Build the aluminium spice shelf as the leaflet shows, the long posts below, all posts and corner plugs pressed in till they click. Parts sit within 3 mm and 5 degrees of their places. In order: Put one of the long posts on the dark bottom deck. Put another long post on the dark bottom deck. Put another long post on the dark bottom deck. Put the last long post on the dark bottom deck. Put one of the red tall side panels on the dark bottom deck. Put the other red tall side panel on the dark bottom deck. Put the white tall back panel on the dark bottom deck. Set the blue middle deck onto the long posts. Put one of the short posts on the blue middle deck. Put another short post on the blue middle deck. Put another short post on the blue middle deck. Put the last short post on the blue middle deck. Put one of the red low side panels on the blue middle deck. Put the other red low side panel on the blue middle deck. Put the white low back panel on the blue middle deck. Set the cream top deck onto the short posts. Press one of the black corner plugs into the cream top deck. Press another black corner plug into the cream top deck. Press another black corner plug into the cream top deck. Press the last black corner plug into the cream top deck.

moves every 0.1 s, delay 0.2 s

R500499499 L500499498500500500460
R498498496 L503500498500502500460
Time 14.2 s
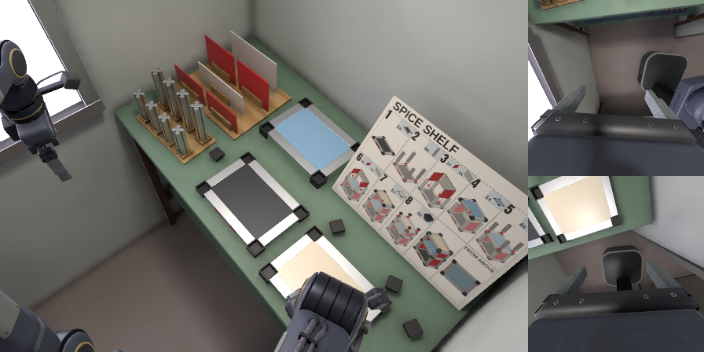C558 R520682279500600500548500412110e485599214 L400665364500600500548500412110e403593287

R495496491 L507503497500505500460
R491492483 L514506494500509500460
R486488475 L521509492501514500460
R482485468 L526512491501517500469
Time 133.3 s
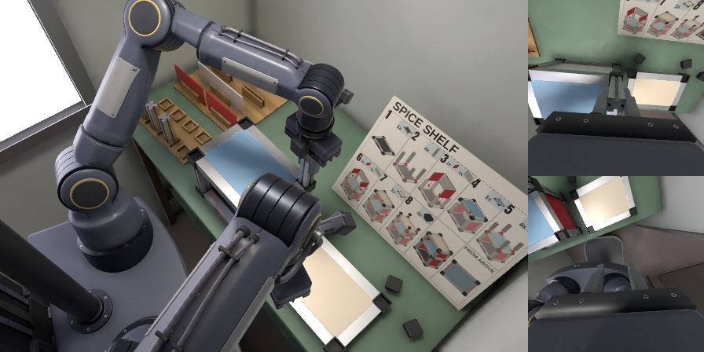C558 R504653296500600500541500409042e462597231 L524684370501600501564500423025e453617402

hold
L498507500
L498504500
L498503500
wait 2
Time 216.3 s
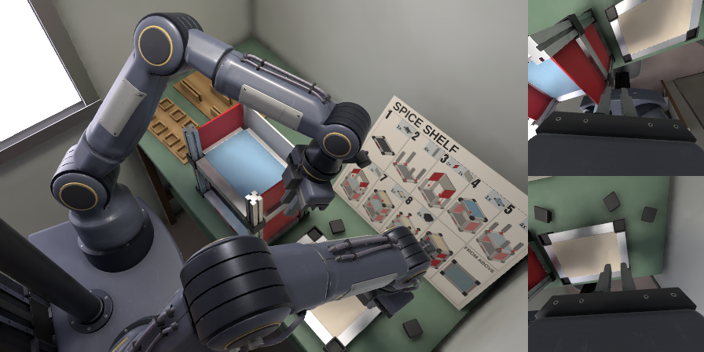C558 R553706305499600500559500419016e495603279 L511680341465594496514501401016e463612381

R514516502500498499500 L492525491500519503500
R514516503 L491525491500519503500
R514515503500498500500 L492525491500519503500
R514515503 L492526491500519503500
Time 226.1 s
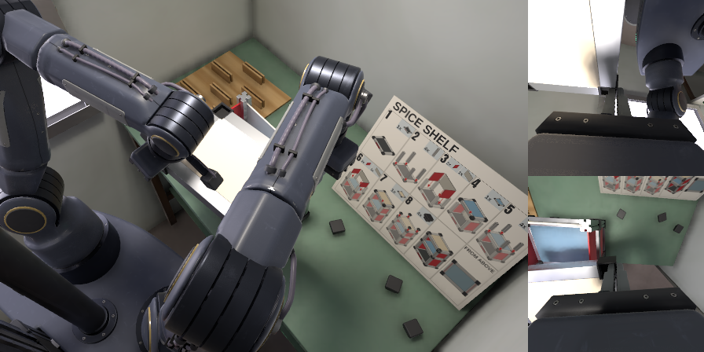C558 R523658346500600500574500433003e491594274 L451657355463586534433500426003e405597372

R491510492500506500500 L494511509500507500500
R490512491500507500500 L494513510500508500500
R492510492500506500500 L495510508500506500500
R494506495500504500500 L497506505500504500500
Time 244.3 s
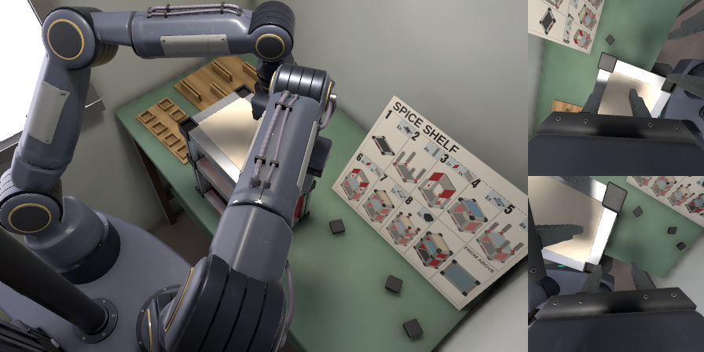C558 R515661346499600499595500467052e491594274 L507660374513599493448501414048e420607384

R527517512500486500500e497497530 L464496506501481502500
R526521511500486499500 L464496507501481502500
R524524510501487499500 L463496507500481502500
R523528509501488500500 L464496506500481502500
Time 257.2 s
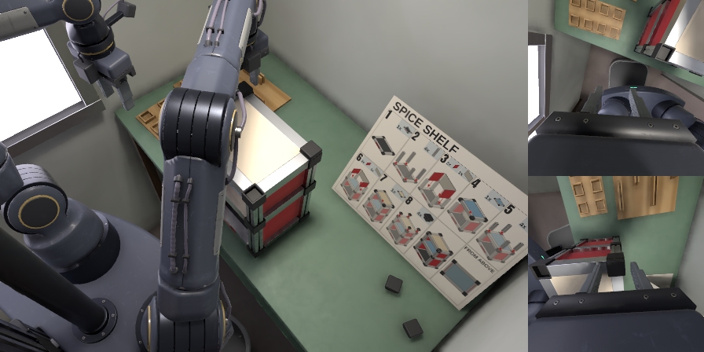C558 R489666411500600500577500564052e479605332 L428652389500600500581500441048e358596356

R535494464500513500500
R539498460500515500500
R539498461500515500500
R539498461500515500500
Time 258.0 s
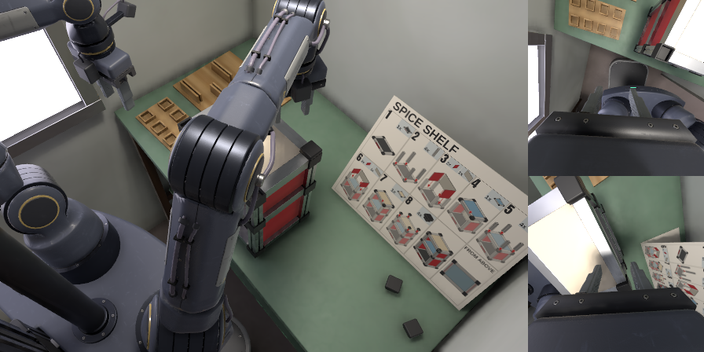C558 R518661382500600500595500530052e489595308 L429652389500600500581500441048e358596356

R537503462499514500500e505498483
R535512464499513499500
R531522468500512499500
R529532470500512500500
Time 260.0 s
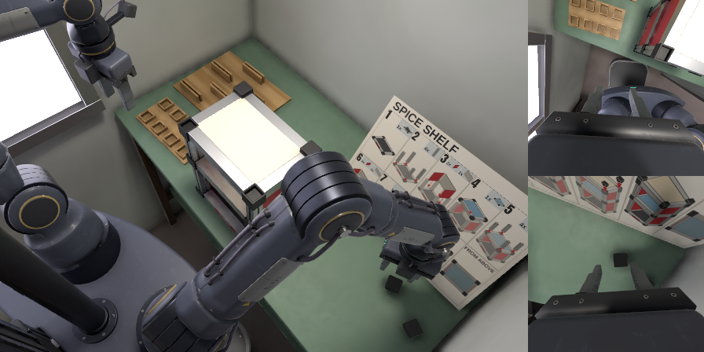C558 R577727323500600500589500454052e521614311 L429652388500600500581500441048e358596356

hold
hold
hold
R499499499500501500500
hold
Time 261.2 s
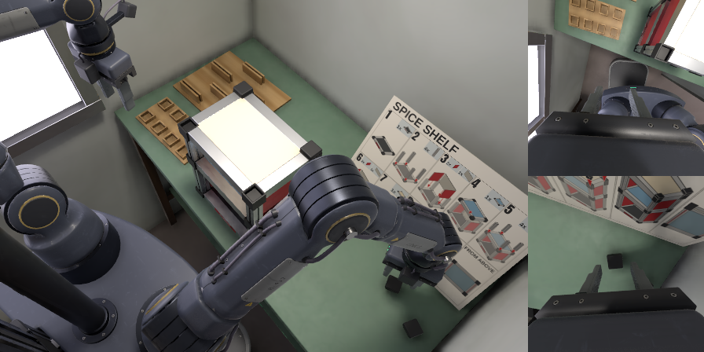C558 R577727323500600500588500453052e522614311 L429652388500600500581500441048e358596356

R499505500500499500500
R498511500
R498517499
R498520499
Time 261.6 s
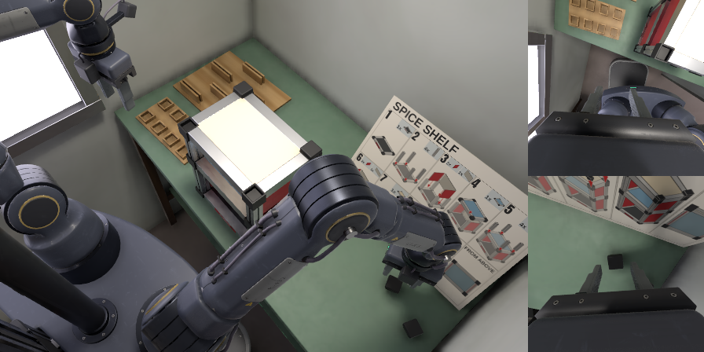C558 R577729323500600500589500454052e523615312 L429652388500600500581500441048e358596356

R498518499
R498513500
R499505500
hold
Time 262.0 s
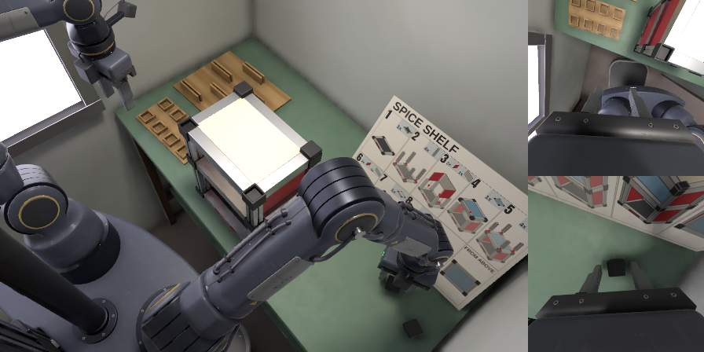C558 R577737323500600500589500454052e526619313 L429652388500600500581500441048e358596356

hold
R500499499500500500460
R500499499500499500460
R499499500500499500460
R499499500500500499460
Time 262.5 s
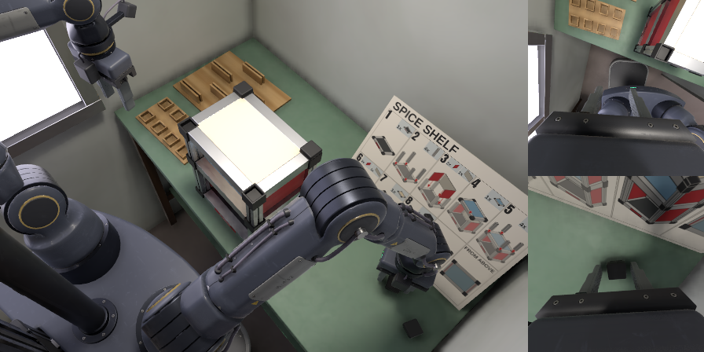C558 R577738323500600500589500454051e527620313 L429652388500600500581500441048e358596356

R499499500500501499467
R499499499500500500500
hold
hold
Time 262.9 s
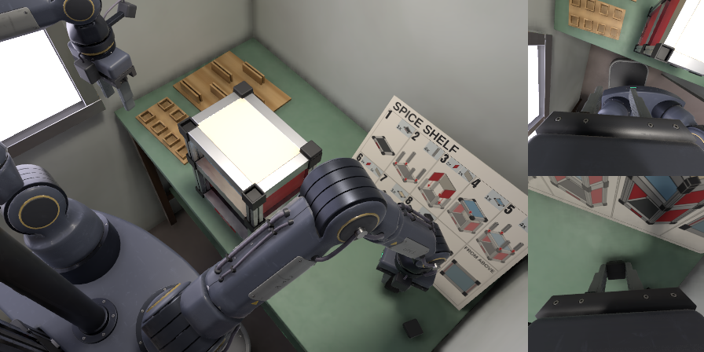C558 R577738323500600500589500454032e526619314 L429652388500600500581500441048e358596356

R499498500
R496493501500501500500
R492486502
R482475504500503500500
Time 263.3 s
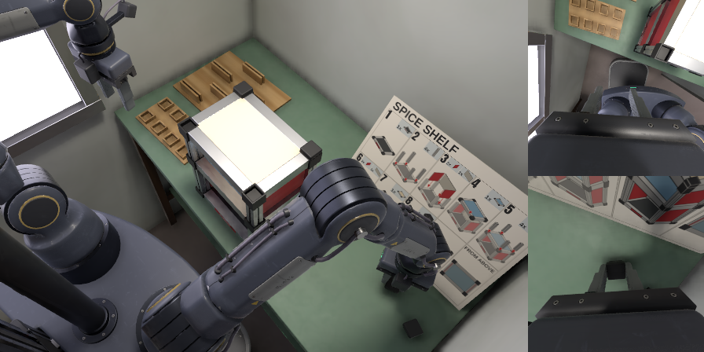C558 R576737323500600500589500454032e526619313 L429652388500600500581500441048e358596356

R473466506500504500500
R466461509500505500500
R463460510500505500500e461470490
R462459510500505500500e460472486
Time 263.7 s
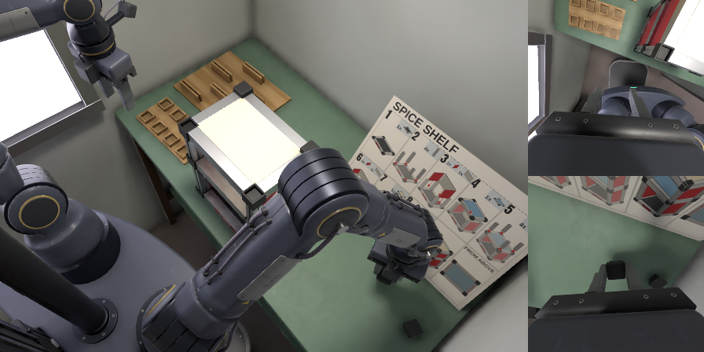C558 R566724326501600500586500449032e515608310 L429652388500600500581500441048e358596356

R463459509500505501500
R463458509500506501500
R463459509500505501500
R462459510500505500500
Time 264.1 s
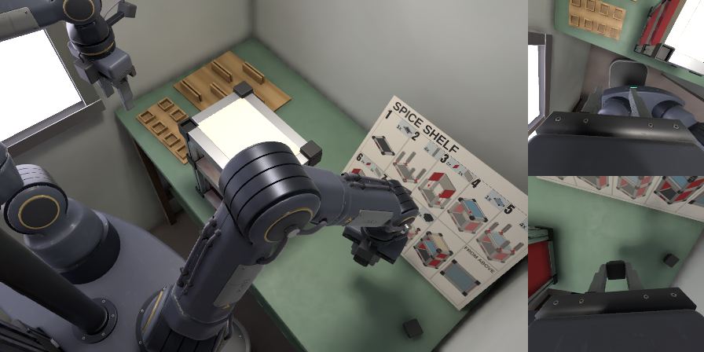C558 R551706331501600501582500443032e498597302 L429652388500600500581500441048e358596356

R463460509499505500500
R463459510499506501500
R463459509500506501500
R463458509500505500500
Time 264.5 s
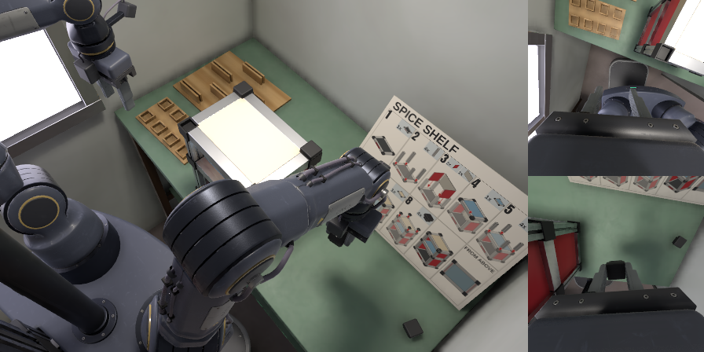C558 R535689335500600500577500437032e489592284 L429653388500600500581500441048e358596356

R463459509500505500500
R463459510500506501500
R462460510500506501500
R460466511499505500500
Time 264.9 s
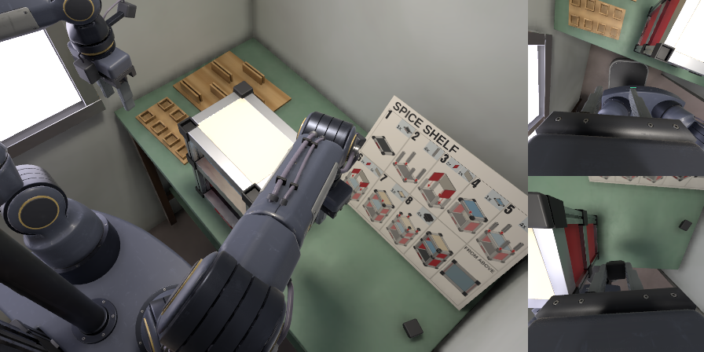C558 R520672339501600501572500430032e492595268 L429652388500600500581500441048e358596356

R459473511499505500500
R464487510500505501500
R473498507501504501500
R485504503
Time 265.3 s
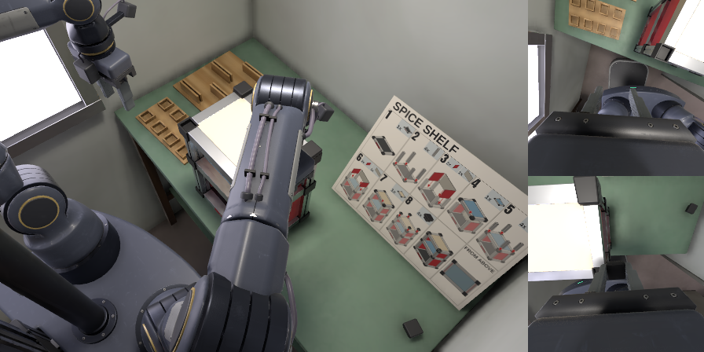C558 R502662344500600500566500425032e493596267 L429653388500600500581500441048e358596356

R495505501500501500500
hold
hold
hold
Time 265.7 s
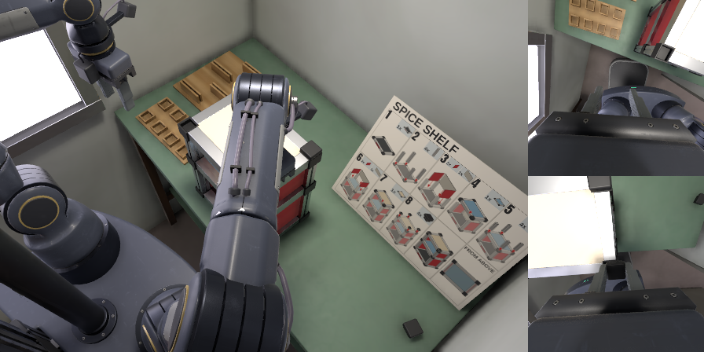C558 R500663345500600500565500424032e492595268 L429652388500600500581500441048e358596356

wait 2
R493502500
R487504501
R489506501
R494508500
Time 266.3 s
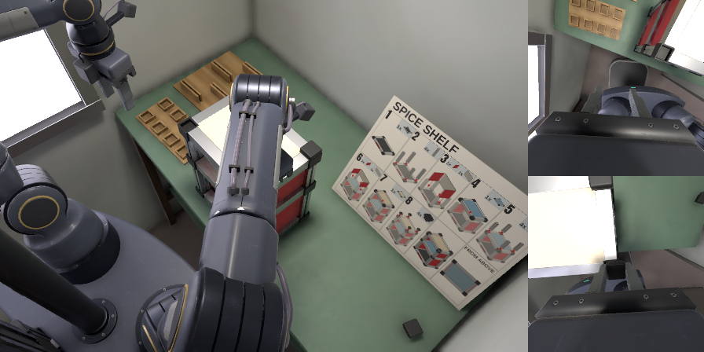C558 R497664346500600500565500424032e492595268 L429652388500600500581500441048e358596356

R498509499
R499509499
R500508499
R499508499
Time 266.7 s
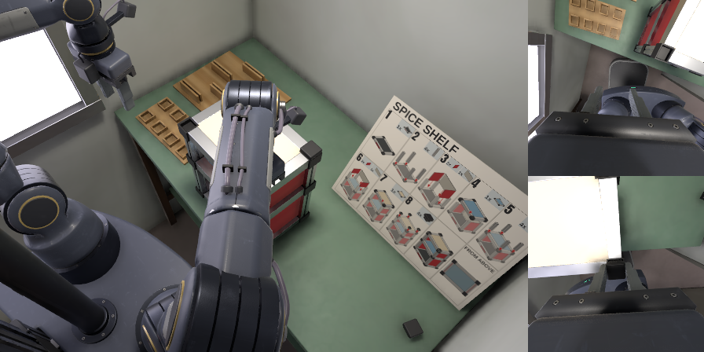C558 R496667346500600500565500424032e492595269 L429652388500600500581500441048e358596356

R499507499
hold
hold
hold
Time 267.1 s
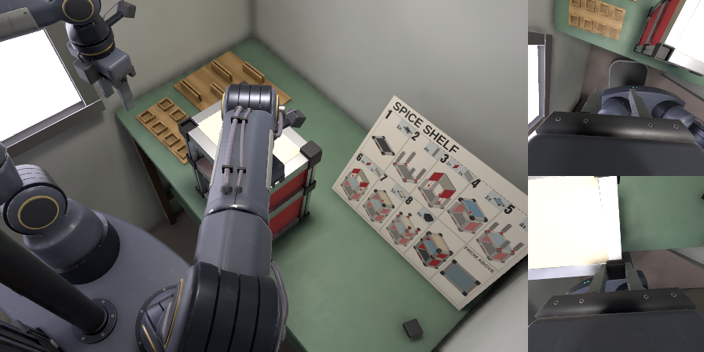C558 R496669346500600500565500424032e491595269 L429653388500600500581500441048e358596356

R499505499
R499508499
R499511499
R500513499
hold
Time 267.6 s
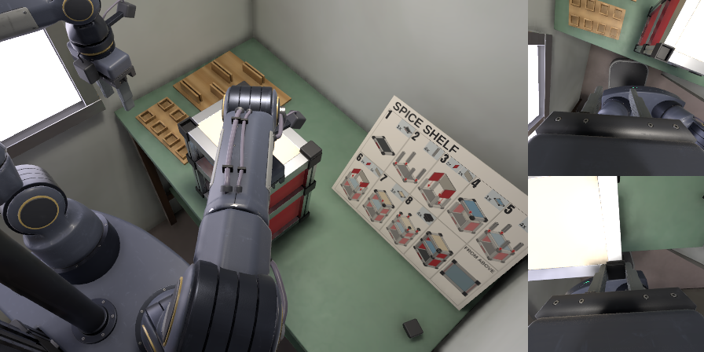C558 R496669346500600500565500424032e491594270 L428652388500600500581500441048e358596356

R500514499
hold
R500513499
R500508499
R499502499
R499501499
hold
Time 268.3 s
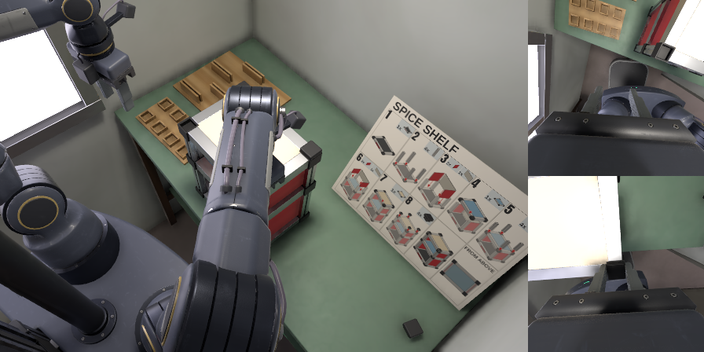C558 R496669346500600500565500424032e491595269 L428653388500600500581500441048e358596356

hold
hold
R500501499500500500520
hold
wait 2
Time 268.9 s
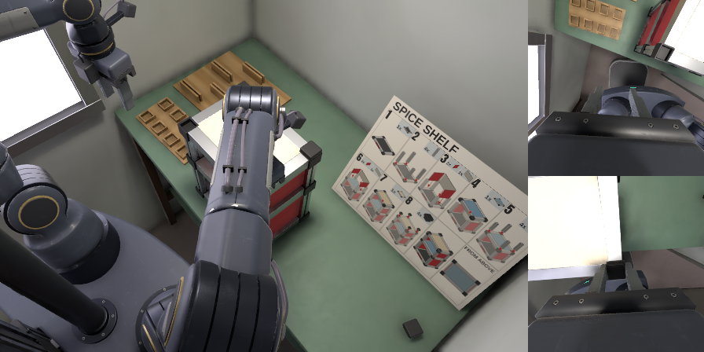C558 R496669346500600500565500424032e491595269 L429652388500600500581500441048e358596356

hold
hold
R499497499
R500490499
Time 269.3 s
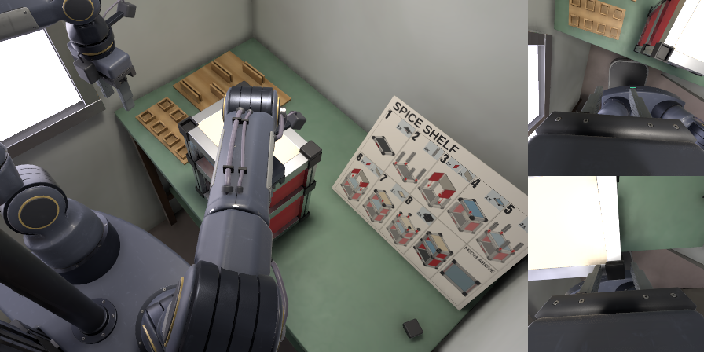C558 R496670346500600500565500424052e491595269 L429652388500600500581500441048e358596356

R504483497500503500500
R511479494501507499500
R519482490501512499500
R525491486500516499500
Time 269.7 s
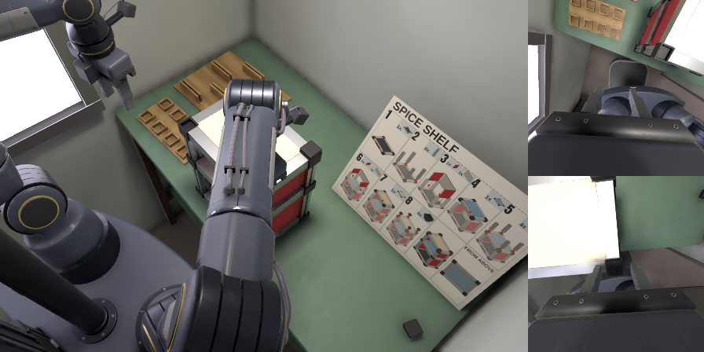C558 R498663345500600501561500421052e493596267 L429652389500600500581500441048e358596356

R529501484500518499500e510507486
R531510483501519498500e509508486
R531517483501519498500e506506488
R530522484500519498500e501503492
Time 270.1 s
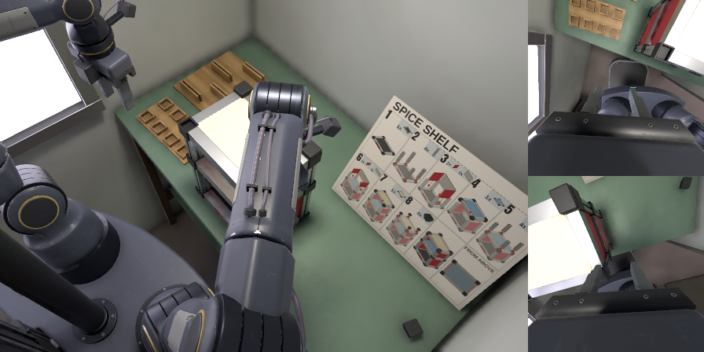C558 R510663338502600501539500408052e497599261 L429652388500600500581500441048e358596356

R530525484500519498500
R530526484500519498500
R531526483501519497500
R530526484500519497500
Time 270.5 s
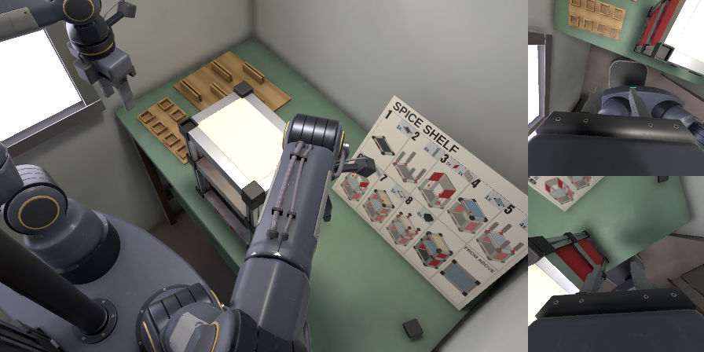C558 R525675331505600500508500400052e496599259 L429652388500600500581500441048e358596356

R531527483500520498500
R530526484500519498500
R529525484500519498500
R530526484500519498500
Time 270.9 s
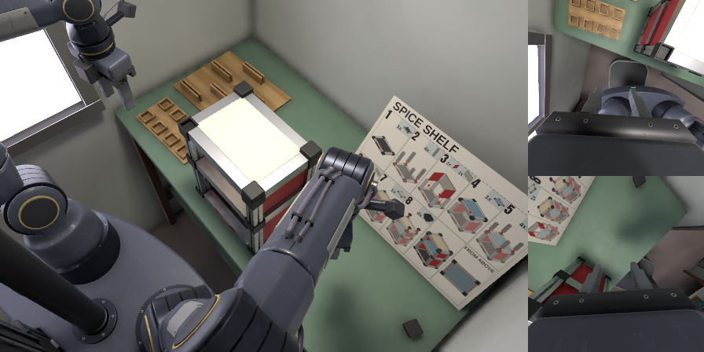C558 R536685325507600499483500401052e493596265 L429652388500600500581500441048e358596356

R531526483500519498500
R531525483499519498500
R531526483499520498500
R530526484499519497500
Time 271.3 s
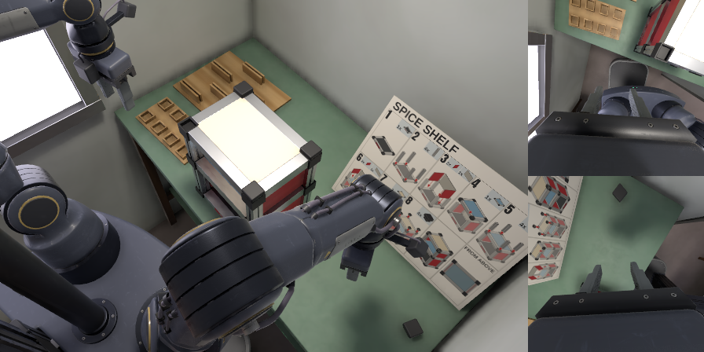C558 R549696317509600495456500410052e491593285 L429652388500600500581500441048e358596356

R530526483499519497500
R530526482499519498500
R530525483500519498500
R530526482499519498500
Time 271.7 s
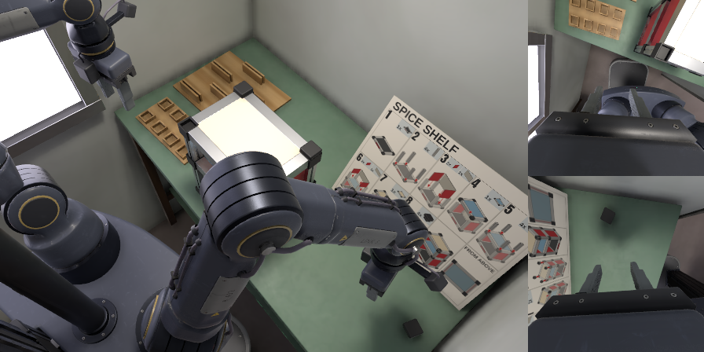C558 R562708310509599491432500426052e500598303 L429652388500600500581500441048e358596356

R530526483499519499500
R529526483499519499500
R527524484499518498500
R523520486499515498500
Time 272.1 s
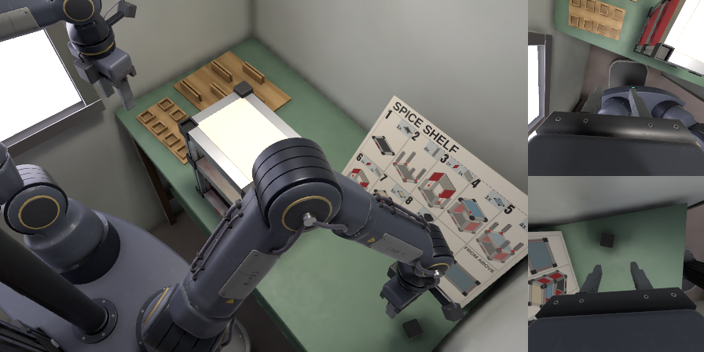C558 R576720303507599486414499449052e514608313 L429653388500600500581500441048e358596356

R517515490499512499500
R510509494500507500500
R504503497500503499500
R501500498
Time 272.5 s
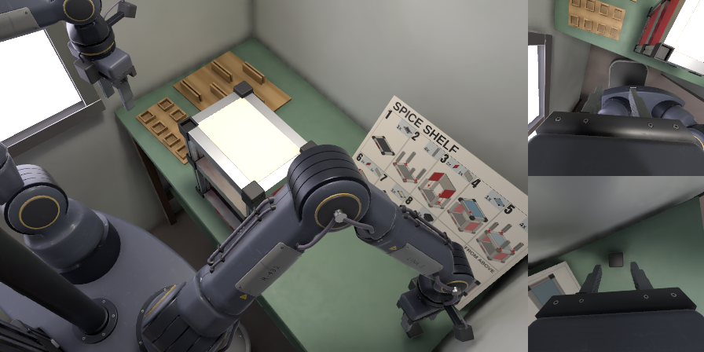C558 R583727299506599484407500465052e522617316 L429652388500600500581500441048e358596356

hold
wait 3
R498504499
R498511498
R498518497500501500500
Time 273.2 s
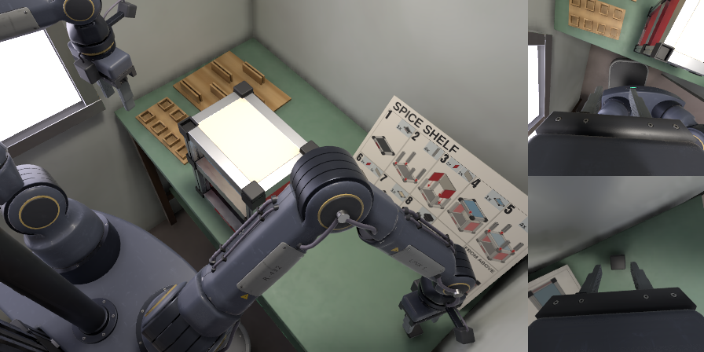C558 R584727298506598484406500465052e522617316 L429652388500600500581500441048e358596356

R498521498
R498518499
R498512499
R499506499
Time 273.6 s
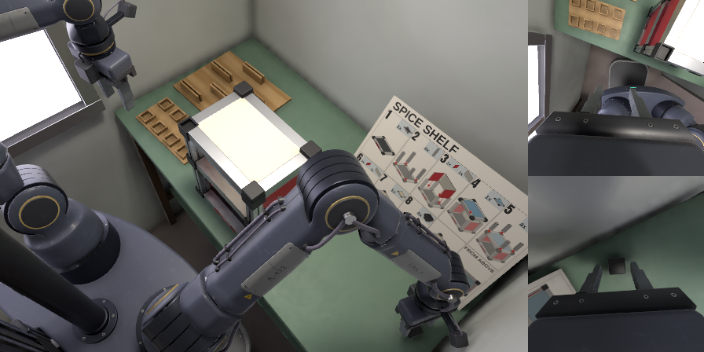C558 R583735298506598484406500466052e526621318 L429652388500600500581500441048e358596356

hold
hold
hold
R499499500500500500460
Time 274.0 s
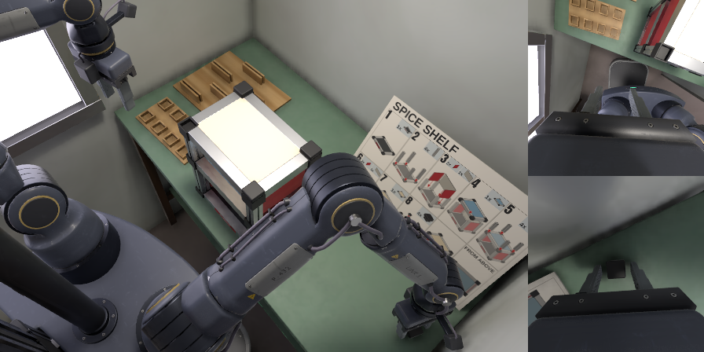C558 R583737297506598484406500466052e527622318 L429652388500600500581500441048e358596356

R499499500500500500460
R499499500500500500460
R499499499500500500460
R499499499500500500467
hold
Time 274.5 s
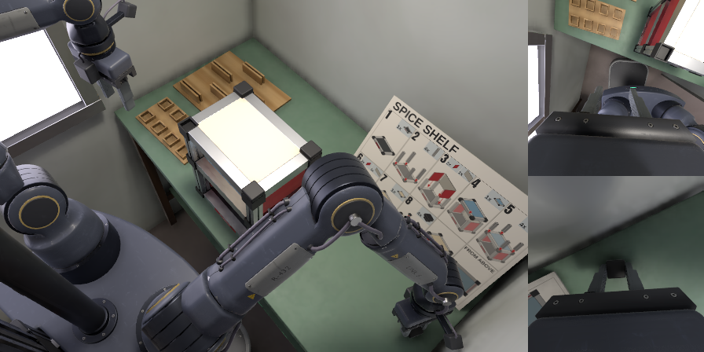C558 R583737298506598484406500466032e527622318 L429652388500600500581500441048e358596356

hold
R500498500
R499496501500499500500
R496492502500497500500
R491486505500493500500
R485479510500489500500
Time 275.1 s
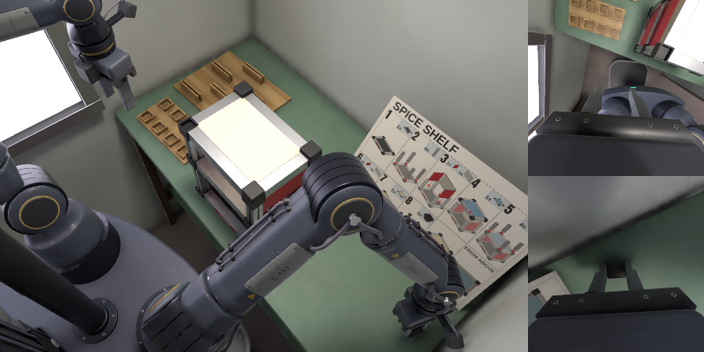C558 R583736298506598484406500465032e526621318 L429652388500600500581500441048e358596356

R481475513500485500500
R478474516500482500500
R477475516500481500500
R476474516500481500500
